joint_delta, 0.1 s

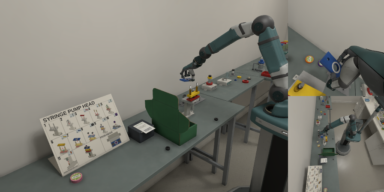R joints 79 19 107 17 4, 189 -559 253, 5 -1 -100, 13 -99 2, 25, tips 16 19 107, 16 74 107, 6 44 63. Torso joints 638. Base. Camera 1136 545 763, -44 -81 -39, -87 50 -4

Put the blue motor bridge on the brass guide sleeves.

R486418569521478485t500505499i501496499m500500500 B500500500
